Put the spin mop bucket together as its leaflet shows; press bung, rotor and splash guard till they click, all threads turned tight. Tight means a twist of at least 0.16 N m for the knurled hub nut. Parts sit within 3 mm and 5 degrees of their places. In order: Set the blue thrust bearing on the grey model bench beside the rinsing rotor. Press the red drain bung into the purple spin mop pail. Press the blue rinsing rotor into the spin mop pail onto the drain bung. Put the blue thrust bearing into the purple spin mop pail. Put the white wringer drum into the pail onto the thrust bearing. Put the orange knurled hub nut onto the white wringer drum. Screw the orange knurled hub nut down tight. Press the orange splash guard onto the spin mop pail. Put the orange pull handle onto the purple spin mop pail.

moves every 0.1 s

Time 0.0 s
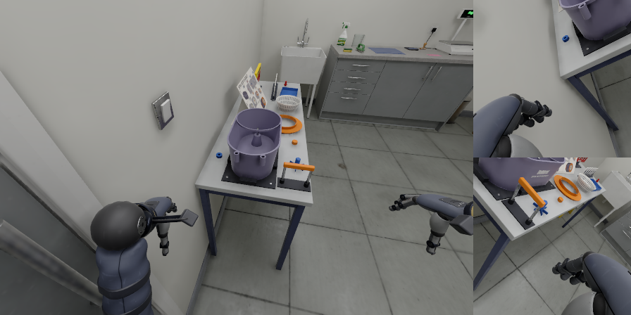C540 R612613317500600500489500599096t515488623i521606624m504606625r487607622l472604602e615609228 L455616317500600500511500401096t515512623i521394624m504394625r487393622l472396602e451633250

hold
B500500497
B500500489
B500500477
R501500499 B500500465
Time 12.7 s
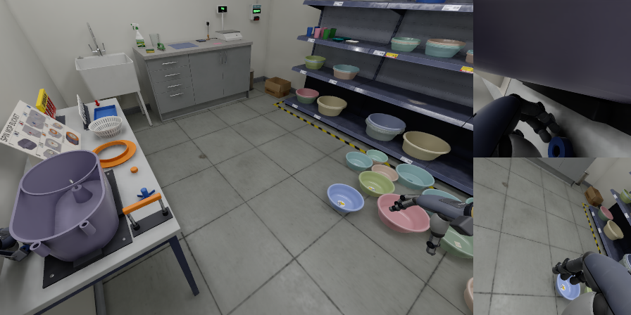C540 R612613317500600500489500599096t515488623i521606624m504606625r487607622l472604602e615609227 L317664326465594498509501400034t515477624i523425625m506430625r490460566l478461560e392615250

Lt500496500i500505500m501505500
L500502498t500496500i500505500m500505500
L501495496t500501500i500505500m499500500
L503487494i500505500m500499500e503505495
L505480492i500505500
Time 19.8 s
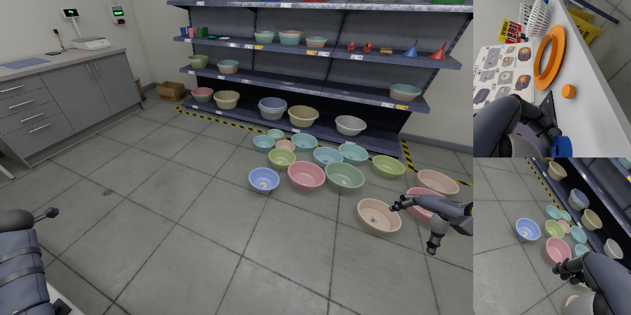C540 R612613317500600500489500599096t515488623i521606624m504606625r487607622l472604602e615609227 L328648301481587454597510479024t516473624i523432626m506435625r490457556l478458551e409625254

L472519495498482501500t501482495
L474520496498482500500
L479523497498483500500
L488524498498489500500
L496523499499495500500
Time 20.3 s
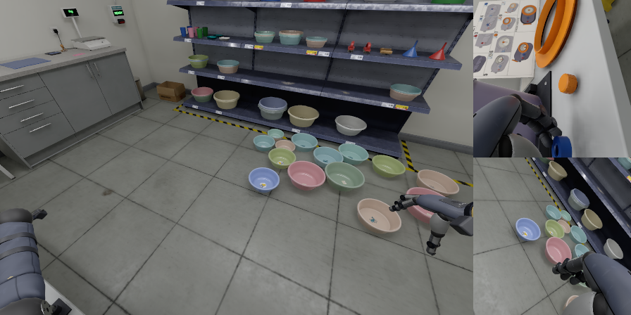C540 R612613317500600500489500599096t515488623i521606624m504606625r487607622l472604602e615609227 L318659299495585448599510506024t515473624i523432626m506435625r490457556l478458551e401614266

L500518499t502485496i498513496m500505498
L501512500t501488497i499511497m500504499
L500507500500500500500
hold
Lt502485496i498512496m501504498
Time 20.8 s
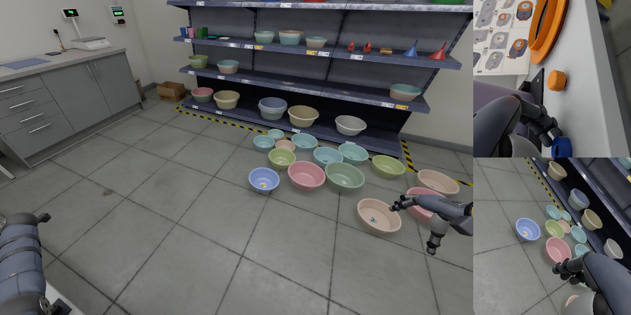C540 R612613317500600500489500599096t515488623i521606624m504606625r487607622l472604602e615609227 L317664299495585448599510507025t514474624i524433625m506435625r490457556l478458551e399612268

Lt502483495i498513496m501505498
Lt502486496i498510497m500504498
L501501500500501500500t501495499i499503499m500501500
Lt500501500i500499500m500499500
L500501500500501500500t500502500i500498500m500498500
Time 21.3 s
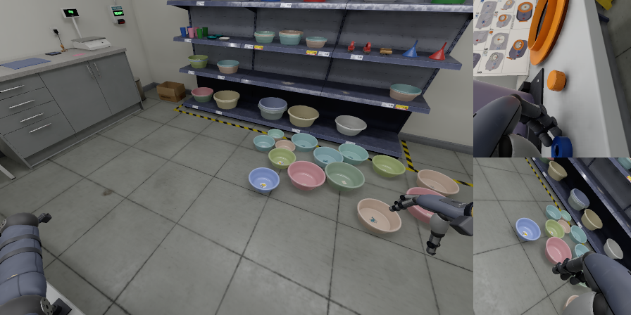C540 R612613317500600500489500599096t515488623i521606624m504606625r487607622l472604602e615609227 L317664299494585448599510506027t514475624i524431625m506435625r490457556l478458551e400613267

L500499500500502500500t500503500i500497500m500496500
L500488499t500504500i500496500m500495501
L501476500501501500500t500509500i500491500m500488500r500502504l500501504
L510471503503506499500t500507500i500493500m500490500r500501503l500501503
L522471506505511498500r500502507l501502506
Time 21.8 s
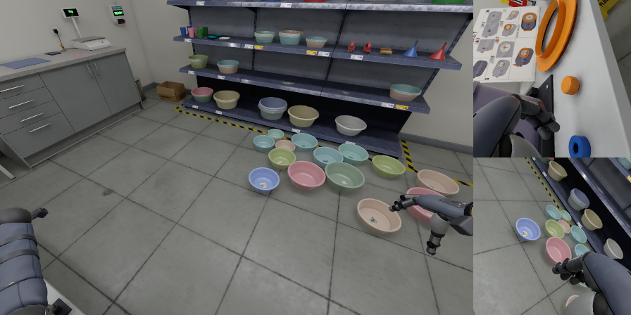C540 R612613317500600500489500599096t515488623i521606624m504606625r487607622l472604602e615609227 L321654300491587451600510498046t514484624i524423625m506423625r490458559l478459554e402616264

L532473508507515498500t501501500m500498500r500501504l500501502
L537476509507516498500r500500504l501502503
L539479510507516497500r500500502l501501503
L539479511507516497500r500500502
L539478512507516496500r500500502e516510488
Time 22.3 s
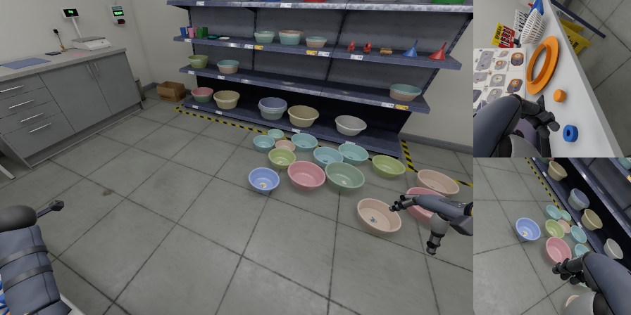C540 R612613317500600500489500599096t515488623i521606624m504606625r487607622l472604602e615609227 L341642306482593467595507470047t515484624i524422625m506422625r490459564l479461559e415627254

L538478512507516496500r500500502l500500501e513508491
L538477511507515495500r500501501e512506494
L538478511506516495500r500501501
L538477512506516495500
L538478512506516494500e498501496
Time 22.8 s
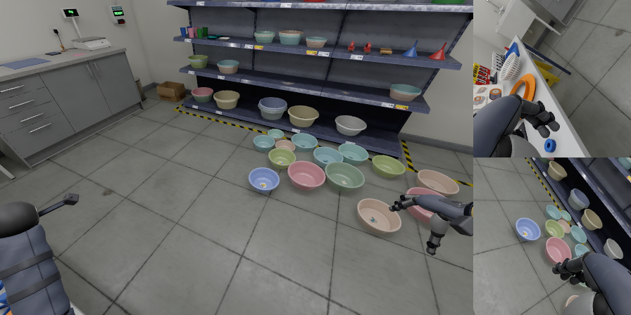C540 R612613317500600500489500599096t515488623i521606624m504606625r487607622l472604602e615609227 L362630313483597484582505444047t515484624i524422625m506422625r490460566l479462559e422630251

L538478512505516493500e494499497
L537479511505516493500e500499504
L538479513505516493500e503498509
L539480513504516493500e494497507
L539480513503515493500e494495509
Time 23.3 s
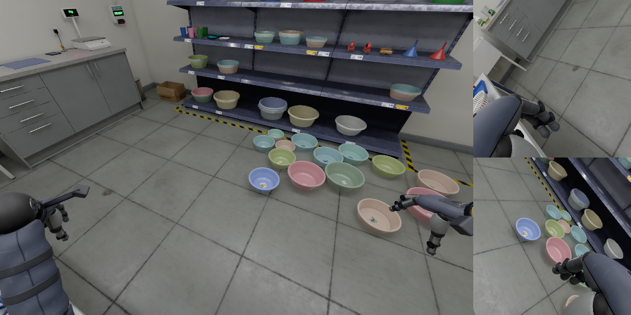C540 R612613317500600500489500599096t515488623i521606624m504606625r487607622l472604602e615609227 L383619320492600496562502422047t515484624i524422625m506422625r490460566l479462559e420630252

L536481511503514492500e500495514
L527482509503512493500
L517485506502509495500
L508492503
L502497501500501499500
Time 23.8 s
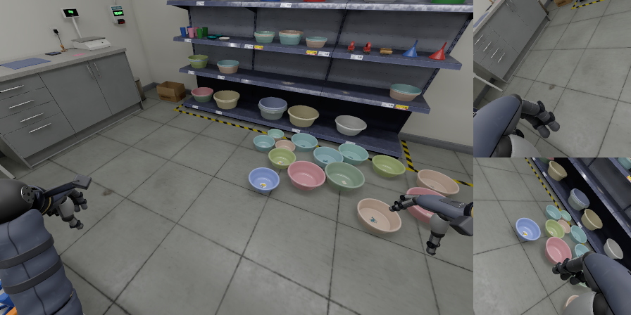C540 R612613317500600500489500599096t515488623i521606624m504606625r487607622l472604602e615609227 L394612324500600500549500413047t515484624i524422625m506422625r490460566l479462559e420627259

hold
hold
B501500500
B508500497
B522500492
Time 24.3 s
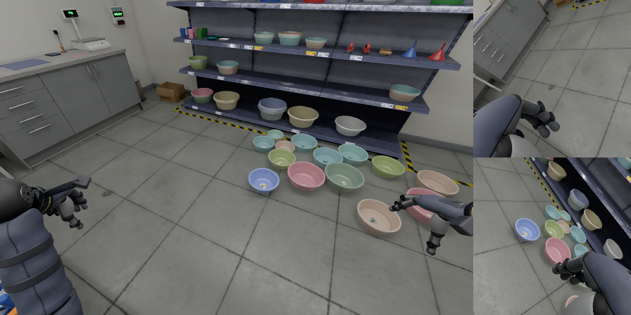C540 R612613317500600501489499599096t515488623i521606624m504606625r487607622l472604602e615609228 L394611324500600500549500413047t515484624i524422625m506422625r490460566l479462559e420627259

B537500486
B549499482
L500503505 B555499479
L501501502 B556499480
L500499498 B551499482
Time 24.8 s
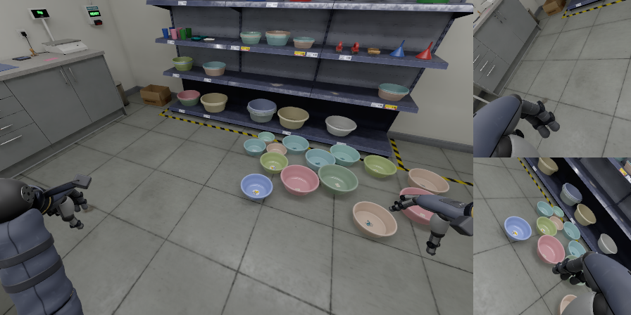C540 R612613317500600500489500599096t515488623i521606624m504606625r487607622l472604602e615609224 L394612324500600500549500413047t515484624i524422625m506422625r490460566l479462559e420627255

B542499484
B530499490
B515500496
B504500501
B502500504
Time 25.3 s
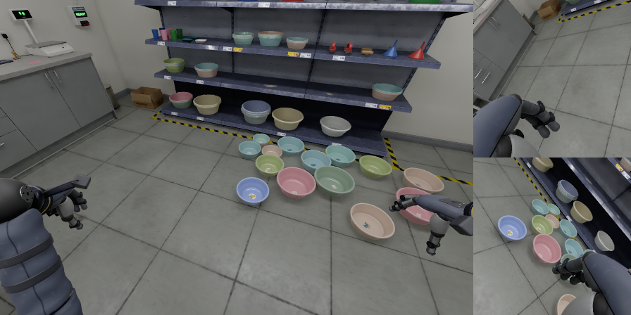C540 R612613317500600500489500599096t515488623i521606624m504606625r487607622l472604602e615609227 L394611324500600500549500413047t515484624i524422625m506422625r490460566l479462559e420627259

B507500507
B512500510
L500503505 B516500512
B519500514
B522500516
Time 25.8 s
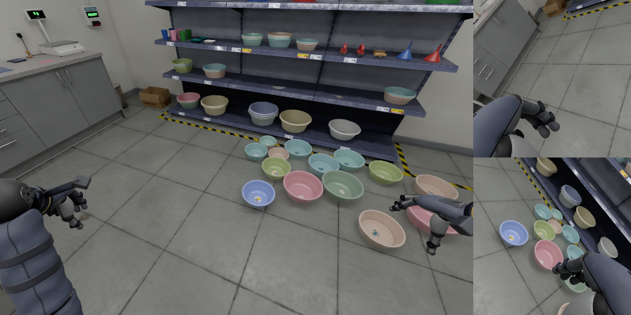C540 R612613317500600500489500599096t515488623i521606624m504606625r487607622l472604602e615609225 L394612324500600500549500413047t515484624i524422625m506422625r490460566l479462559e420627258

B526500519
R499500501 L499500500 B529500522
B532501525
B536501528
B539501529
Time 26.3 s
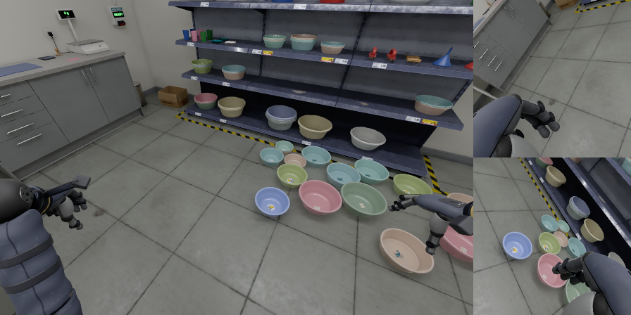C540 R612613317500600500489500599096t515488623i521606624m504606625r487607622l472604602e615609224 L394611324500600500549500413047t515484624i524422625m506422625r490460566l479462559e421627258

B542501530
B545501533
B548502536
B551502538
B554502539
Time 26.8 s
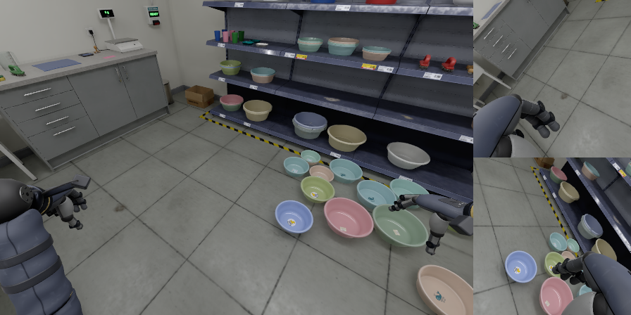C540 R612613317500600500489500599096t515488623i521606624m504606625r487607622l472604602e615609223 L394611324500600500549500413047t515484624i524422625m506422625r490460566l479462559e421627257

B556502540
B558502543
B560503544
B563503546
B565503547
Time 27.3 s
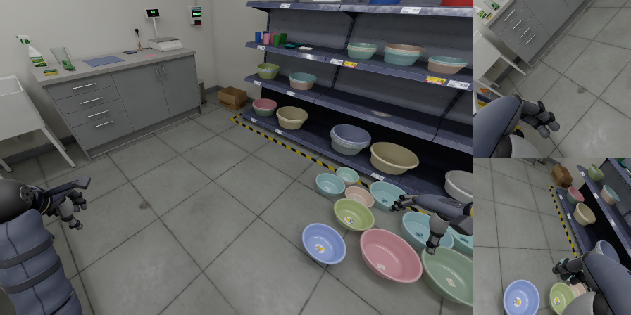C540 R612613317500600500489500599096t515488623i521606624m504606625r487607622l472604602e615609222 L394611324500600500549500413047t515484624i524422625m506422625r490460566l479462559e421627257

R499500501 L499501500 B567503548
B568503550
B570503551
R499499500 B571504552
B573504554
